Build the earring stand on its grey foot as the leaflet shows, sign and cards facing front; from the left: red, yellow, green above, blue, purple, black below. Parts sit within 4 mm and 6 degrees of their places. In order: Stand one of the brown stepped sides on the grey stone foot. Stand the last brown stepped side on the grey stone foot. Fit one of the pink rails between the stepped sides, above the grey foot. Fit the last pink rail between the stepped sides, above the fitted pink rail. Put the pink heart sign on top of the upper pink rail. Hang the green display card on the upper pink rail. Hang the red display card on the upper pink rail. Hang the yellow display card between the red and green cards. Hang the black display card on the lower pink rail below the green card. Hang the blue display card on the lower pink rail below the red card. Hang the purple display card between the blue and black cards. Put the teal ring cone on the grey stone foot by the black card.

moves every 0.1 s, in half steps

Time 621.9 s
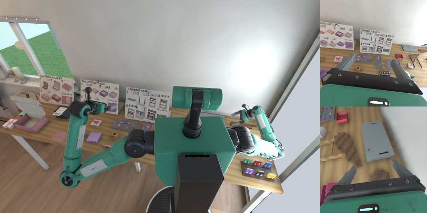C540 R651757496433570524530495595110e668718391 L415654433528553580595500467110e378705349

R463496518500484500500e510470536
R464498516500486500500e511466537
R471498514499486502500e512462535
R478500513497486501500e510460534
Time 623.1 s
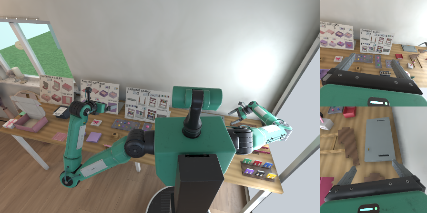C540 R652759500433574509513500599110e677691408 L415654433528553580595500467110e378706349

R552500488498506495500e511460504
R553500486498506493500e510464502
R553500486498506493500e508468501
R551498485500508496500e509472499
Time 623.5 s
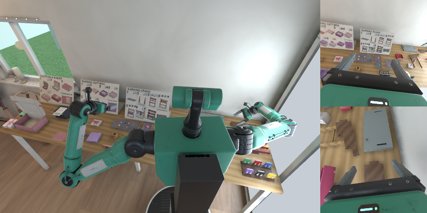C540 R663760498437577511517501598110e679683408 L415654433528553580595500467110e378706349

R546498486500508496500e508476497
R539498487500506496500e505480498
R532498489500504496500e503486497
R525496490499504497500e503490499
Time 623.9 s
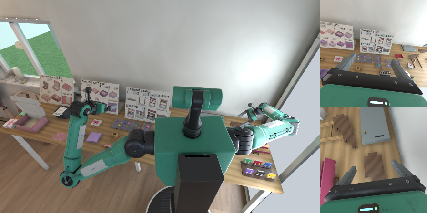C540 R672759495440579513522500598110e681678407 L415654433528553580595500467110e378706349

R516496493501502498500e502492501
R508498497
hold
hold
hold
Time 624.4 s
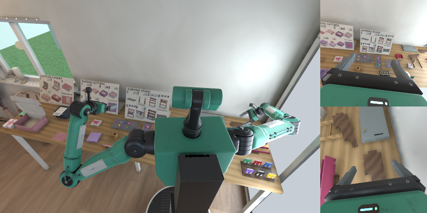C540 R673759495440579514523500597110e681677406 L415654433528553580595500467110e378705349

R499498497500500500486
hold
hold
hold
R494504498500502500500
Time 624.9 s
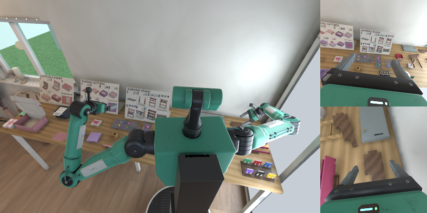C540 R673759495440579514523500597096e681677406 L415654433528553580595500467110e378705349

R488520498
R484534498500502500500
R482540497500502500500
R484538496500502500500
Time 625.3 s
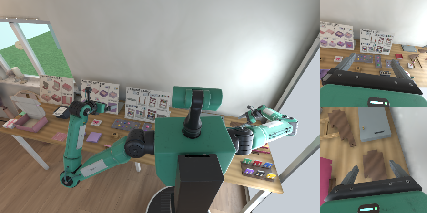C540 R670766495440579515524500597096e680680407 L415654433528553580595500467110e378706349

R491532496500502500500
R496526499
R499522497
R499514497
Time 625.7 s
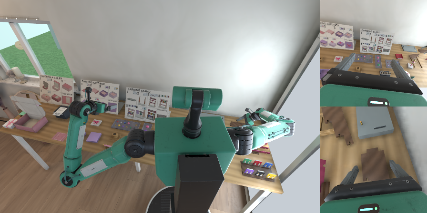C540 R669773494440579515525500597096e679683409 L415654433528553580595500467110e378705349

R499506497
hold
R499498497500500500460
R499498497500500500460
